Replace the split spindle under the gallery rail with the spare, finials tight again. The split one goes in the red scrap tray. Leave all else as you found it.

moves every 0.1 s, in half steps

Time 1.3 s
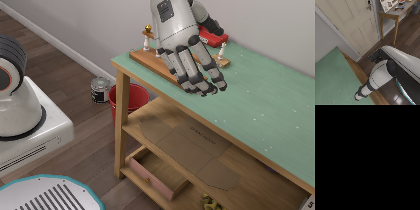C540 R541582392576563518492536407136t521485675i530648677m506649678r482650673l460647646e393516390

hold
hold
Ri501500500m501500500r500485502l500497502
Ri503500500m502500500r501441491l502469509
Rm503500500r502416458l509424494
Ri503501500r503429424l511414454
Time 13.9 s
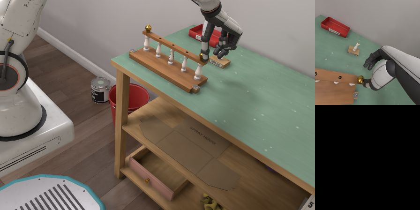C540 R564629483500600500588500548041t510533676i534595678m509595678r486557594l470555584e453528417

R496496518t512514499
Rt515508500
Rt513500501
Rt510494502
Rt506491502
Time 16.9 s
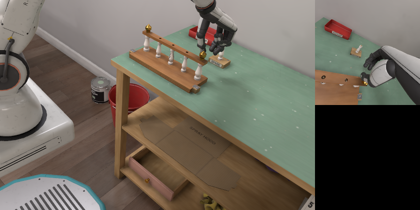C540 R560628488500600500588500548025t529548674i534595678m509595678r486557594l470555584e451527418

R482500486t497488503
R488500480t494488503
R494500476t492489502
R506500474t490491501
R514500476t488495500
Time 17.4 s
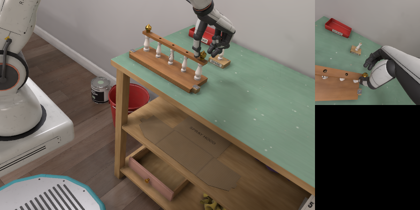C540 R558629483500600500588500547044t527530678i534595678m509595678r486557594l470555584e449525415

R514498484t488501499
Rt491506499
Rt496508499
Rt500508499
R500498500t503508499
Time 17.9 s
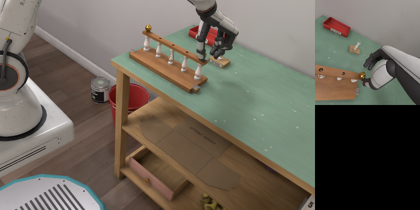C540 R560629481500600500588500548041t515533677i534595678m509595678r486557594l470555584e450525415

R506498502t504508499
R516498502t505508499
R520498508t506510499
R516496516t508511499
R508496522t510511499
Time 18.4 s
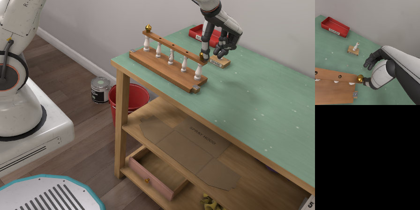C540 R564629482500600500588500548037t513537676i534595678m509595678r486557594l470555584e453527416

R500496526t511509499
R490498526t514507499
R480500522t514500500
R474502510t510493502
R474502500t505490502
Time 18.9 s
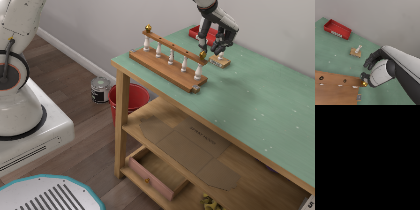C540 R562628488500600500588500548025t528549674i534595678m509595678r486557594l470555584e452527418

R476498492t500489502
R480500486t496489502
R478500482t494491502
R470498482t492493502
R476496480t492496501
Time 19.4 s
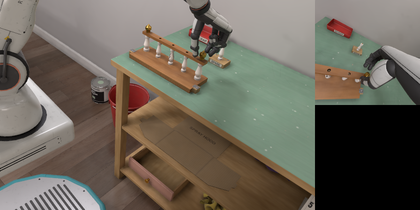C540 R555628484500600500588500548039t524535677i534595678m509595678r486557594l470555584e447524415

R492496478t496501500
R502498480t498503499
Rt500504499
hold
Rt500501500
hold
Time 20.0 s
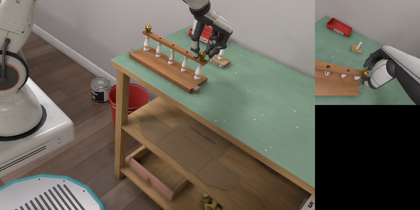C540 R555628481500600500588500548036t522538677i534595678m509595678r486557594l470555584e446523414

R498498498500506500500
R496498498500516500500
R496498498500522500500
R498498498498526500500
R498498498498530500500
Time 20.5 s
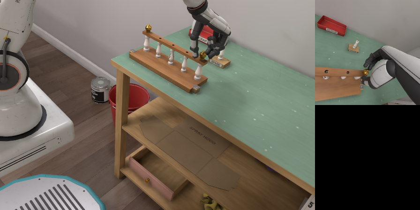C540 R555628481499600500594501533036t522538677i534595678m509595678r486557594l470555584e445523415

R498498498498534498500
R498498498498540498500
R500498498498546500500
R500498500498556500500
R498498500498568498500
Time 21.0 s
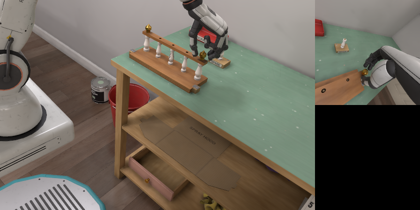C540 R555628481499600501600501492036t522538677i534595678m509595678r486557594l470555584e445525420

R498498498498572498500
R498498498498572500500
R498500500496570502500
R496502500496568502500
R496502500498560502500
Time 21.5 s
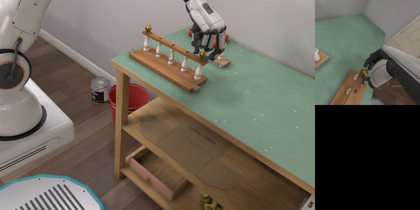C540 R555628480501600501573500431036t522538677i534595678m509595678r486557594l470555584e453534432

R498500498498548502500
R498500500498528502500
hold
R498500498500502500500
hold
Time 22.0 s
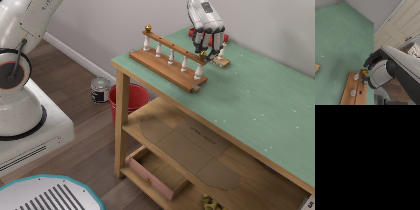C540 R555628481500600500554500416036t522538677i534595678m509595678r486557594l470555584e458540437

hold
R498500500t500501500i500499500m500499500
R500500500t500505500i500495500m500495500
hold
Rt500505500i500495500m500495500
Rt500504500i500495500m500495500
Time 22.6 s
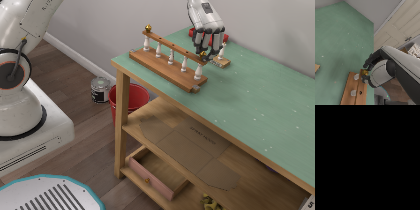C540 R555628481500600500554500416026t522542677i534590678m509590678r486557594l470555584e458540437

Rt500504500i500495500m500495500
Rt500499500i500495500m500495500
Ri500495500m500495500
Ri500495500m500495500
R498500498500496500500i499500500m500495500
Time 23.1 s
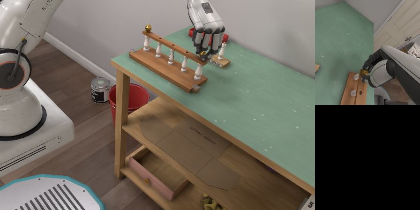C540 R555628481500600500554500416020t522542677i534583678m509582678r486557594l470555584e458540437

R498500498500478502500t500506499i499498499m500498499
R498500500500458502500t501514497i499495498m500496498r500500497l500501497
R498496498502444500500t501520495i498490497m500494496r500500496l501500496
R498496498502438498500t501520494i498489496m500492496r500500496l501501496
R500498498502434498500t501520494i498487496m499491496r500500496l501501496
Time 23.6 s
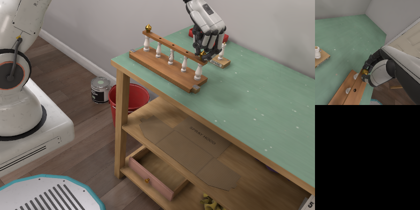C540 R555629481499600499583500444016t522545677i534584678m509581677r486557590l470556581e452532430

R500496498502432500500r500500496
R498496500502430500500r500501496l500501497
R498498500502432500500t501520494r500501496l500501497
R498498500504438500500
R496498500504448500500r499501496l500501497
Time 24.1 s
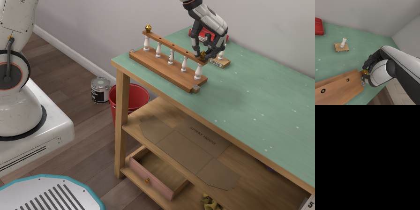C540 R555629481499600499600501503015t521546677i535583678m508580677r486558584l470558576e445524419

R496498500504456500500
R496498500502464500500r500501497l500501497
R496496500502468500500r500502498l500501498
R496496500502472500500
R496496500502474502500
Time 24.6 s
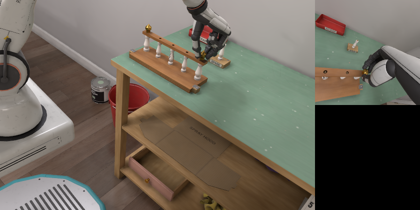C540 R555629481500600499594500535015t521546677i535584678m508580677r486560580l469559572e445523415

R496496500502474502500
R496496502502474500500
R496496502502476500500
R496496500502476502500
R496496500502474502500
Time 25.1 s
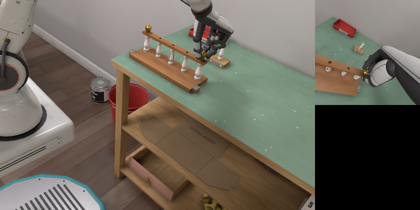C540 R555628481501600499581500558015t521546677i535584678m508580677r486560580l469559572e447523413

R494496500502472502500
R494496502502472502500
R494496502502470502500
R494494502502466502500
R494494502502462502500
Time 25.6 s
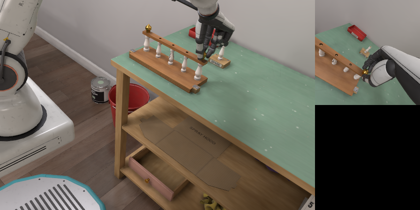C540 R555628481501600499562500579015t521546677i535583678m508580678r486560580l469559572e451525412

R494494502502458502500
R494492502502454502500
R494492502502450504500
R494492502502444504500
R494492502502440502500
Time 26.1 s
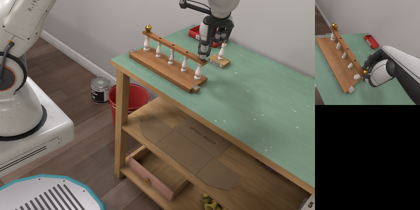C540 R555629481501600499526500596015t521546677i535583678m508581678r486560580l469559572e461531413

R494490500502438502500
R494492500502436504500
R498498500500436504500t503520494i497487495m500492497r499501499
R500500500500438504500
R500498500500442502500
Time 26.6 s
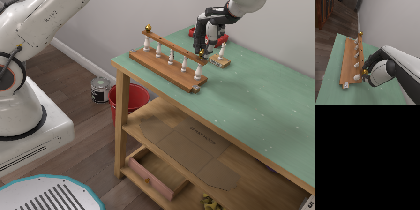C540 R554628481501600500461500592015t521546677i535583678m508580678r485561579l469560572e476545417

R498500498500446502500
R498498500498456502500
R498500500498468502500
R498498500498482502500
hold
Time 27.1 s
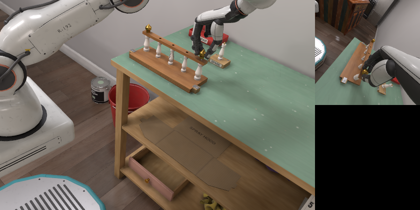C540 R555628481501600501432500573015t521546677i535583678m508580678r485561579l469560572e484560423

hold
hold
hold
hold
R496498500
hold
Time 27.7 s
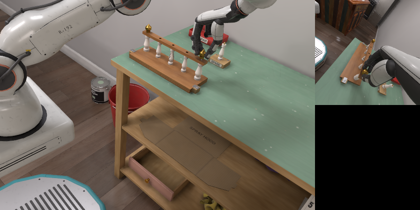C540 R555628481500600500431500573015t521546677i535583678m508580678r485561579l469560572e485560423

hold
hold
R500482498
R506472500500502500500
R522484504500510500500
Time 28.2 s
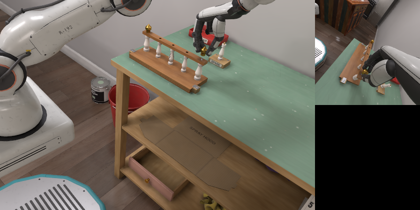C540 R556624481500600500433500574015t521546677i535583678m508580678r485561579l469560572e485561423

R538508509500520500500
R552532509500536500500
R560546511500548500500
R562556511502556498500
R556560511502556496500
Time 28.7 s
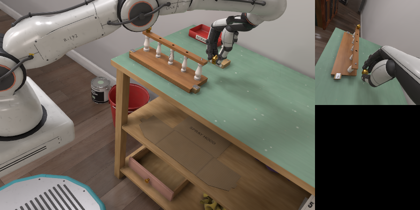C540 R570636485498600499466500594015t521546677i535583678m508580678r485561579l469560572e490570422

R544560507502552496500
R532560504502544494500
R520562502502528494500
R510562502502514496500t503520494i496486495m500493497
R504550500
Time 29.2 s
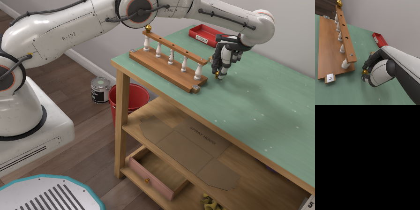C540 R577653486498600500494500600015t521546677i534583678m508580678r485561579l469560572e489567421

R500532498
R498514498
R498504500
R498500500
hold
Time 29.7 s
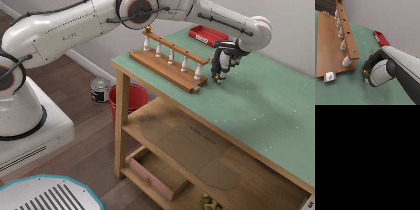C540 R577656486500600500494500600015t522546677i534583678m508580678r485561579l469560572e490568421

hold
Rt501510498i499493498m500497499
R500496498t499500500i500499500m500499500
Rt500499500i500501500m500501500
Rt500499500i499502500m500502500
R496496500t500499500i499502500m500503500
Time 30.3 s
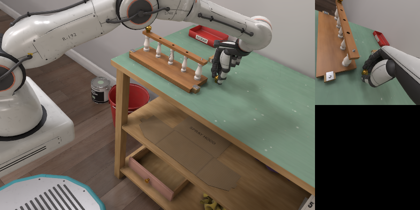C540 R577656486500600500494500600019t521543677i534585679m508581678r485561579l469560572e490568421

R496494500t500498500i500503500m500503500
R498480500t500492499i500509499m500512499r500498505l501498504
R498462500t500489499i500512499m500515499l500498504
R494438502500500498500t500493500m501512500r501496506l501497508
R486422506498502498500t500498500r500498507l500499505
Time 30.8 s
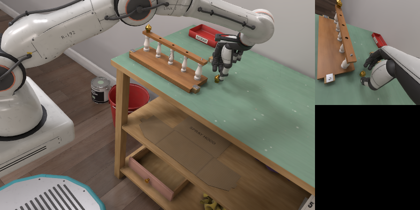C540 R577649486500600500494500600042t521533676i533597678m508597677r486558585l469557577e488564420

R470416518492510502500r500499506l501500505
R456422527484520506500r500500506l501500502
R452442531480528510500t500501500r500500503l501500502
R456458529478534510500r500500503l500500502
R456472529478536508500l500500502
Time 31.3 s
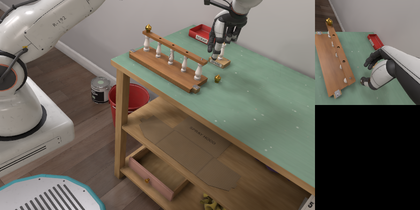C540 R566631492493599487514514598042t521535677i533598678m509598678r486557593l469557583e478551424

R454474529478536506500
R452478529480538506500l501499501
R454482529482538504500
R452486529484538500500l501499501
R450486527486538498500
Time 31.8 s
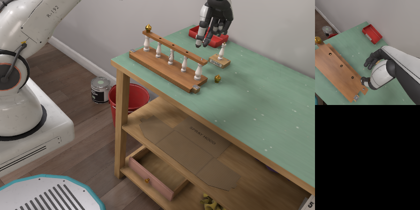C540 R555626499482595475544530585042t521535677i533598678m509598678r486557594l470556584e468543430

R448488527488538496500
R450490527490536494500
R450492527490534492500
R450492525492534490500
R446494525496534490500
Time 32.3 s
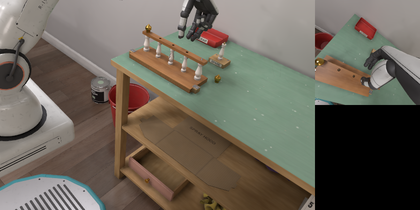C540 R539624507478594474574534558042t521535677i533598678m509598678r486557594l470555585e456536433

R448494525498534488500
R448494525498532486500
R446494525502530484500
R444494523504528484500
R446494523506526484500
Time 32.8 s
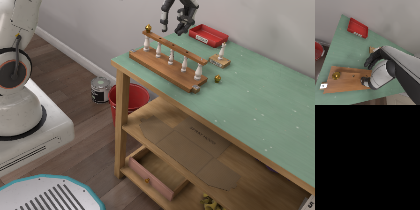C540 R526623514483597481591523535042t521535677i533598678m509598678r486557594l470555585e443529433

R446496523510524484500
R446494523512522482500
R448494521512520484500
R448494521512516486500
R450496521512510490500
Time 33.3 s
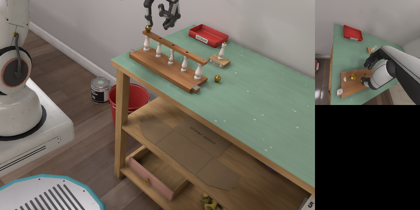C540 R512622522495600494599506516042t521535677i533598678m509598678r486557594l470555585e433524430

R450496523510504494500
R460498517504500498500
R474496512502498500500
R488496504
hold
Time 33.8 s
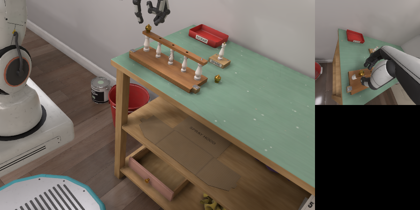C540 R502621527500600500599500514042t521535677i533598678m509598678r486557594l470555585e429523429

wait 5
R500498496
hold
R500498496
hold
hold
R500510500t500505500i500496500m500495500
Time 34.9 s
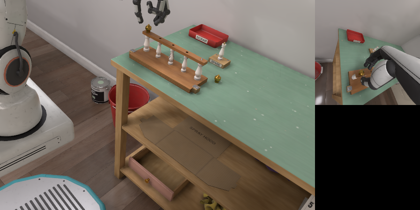C540 R502621527500600500599500514042t521535677i533598678m509598678r486557594l470555585e429523429

R500520502
R502524502i500496500m500495500
R502520502t500504500i500496500m500495500
R500518500t500504500i500496500m500495500
R500512500t500504500i500496500m500495500
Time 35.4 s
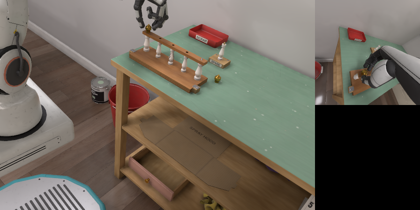C540 R503628528499600500599501514028t521542677i533592678m509590678r486557594l470555585e430524432

R500508498t500504500i500496500m500495500
R500506498t500504500i500496500m500495500
Rt500504500i500496500m500495500
Rt500499500i500496500m500501500
Ri500496500m500501500
Ri500495500
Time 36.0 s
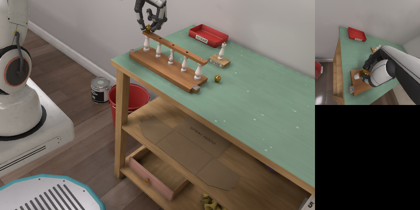C540 R503629529500600500599500514020t521544677i534585678m509586678r486557594l470555585e430525433

Rt501515496i499495498m499492497r500501498l500500498
Rt502526492i498490496m499487495r500500496l501500496
Rt502523493i498491496m499489495r500500496l501501496
Rt502525492i498489496m500488495r500500496l501501496
R500496498500498500500t503529490i498487495m500486494r500500496l501501496
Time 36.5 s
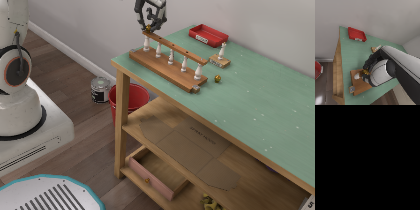C540 R503629529500600500599501514015t522547676i533584678m509584677r486557589l470556580e430525433

R500496498500490500500r500500496
R500498498502482500500i497486495r500501496l500501497
R500498498502470500500t503533487i497485494m499484492r500501496l500501497
R500498498502460500500t503531488i497486495m499485493r500501496l500501497
R500498498502454500500r500501496l500501497
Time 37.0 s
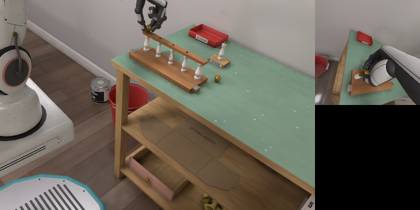C540 R503629529500600499592500540015t521548676i534584677m509584677r486558583l470558575e430523428

R500498498502454500500t503535486i497484494m499483492
R498498498502458500500t504539484i497482493m499481491r499502498l500501498
R498498500502464502500t504540483i497481493m499480491l500501499
R498498500502470502500r499502499
R498498500502472500500m498480490r500502499
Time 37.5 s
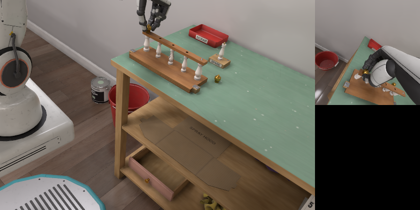C540 R503629528500600499572500570014t521548676i534583677m510584678r486560580l469559572e431521424

R498498500502474500500
R498498500502476502500
R498498500500480502500
R498498500500482502500
R498498500502484502500t506541482
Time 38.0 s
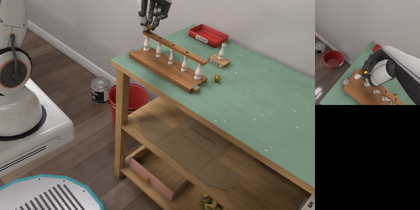C540 R503629528501600499557500582014t520548676i534582677m508583677r486561579l469559572e433521423

R498498500502488502500
hold
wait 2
Rt503521493i498491497m500490496
R500500502t500499500i500499500m500499500
R502500504i500501500m500501500
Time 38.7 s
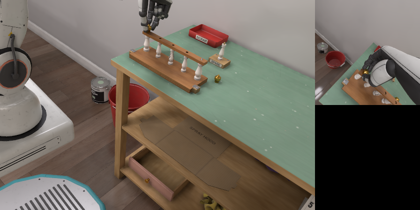C540 R503629529500600500552500585016t521546676i535583677m509583678r486561579l469559572e434522423

R502500506t500499500i500502500m500502500
R504500508500500500500t500501499i500503500m500503500
R508502508t500501499i500504500m500503500
R516502510t501498499i500509500m500509500r500498505l501498504
R526500510t501499499i499509500m500509500l500498504
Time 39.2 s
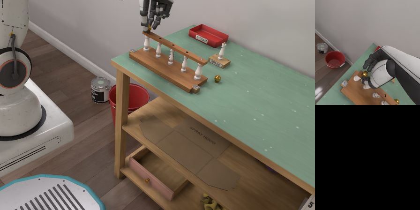C540 R505629531500600500552500585032t521534677i535588677m509588678r486560580l469559573e435523425

R528500512r500497510l501497508
R522500514t500508498l500499505
R512500518t501513498i500501501r500500505l501500504
R504498522t504516498r500500503l501500502
R494498524t507518498r500500503l501500502
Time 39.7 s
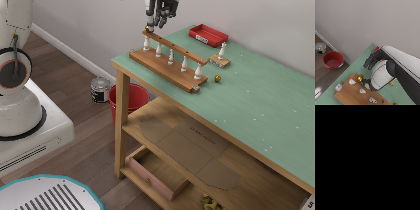C540 R510629534500600500552500586044t513530676i534595678m509595678r486558591l469557581e439525428

R484498522t511517498l500500502
R476500516t513512499r500499502l500500502
R470502506t513503500
R472502494t508496502l501499501
R478500486t504492502l501499501
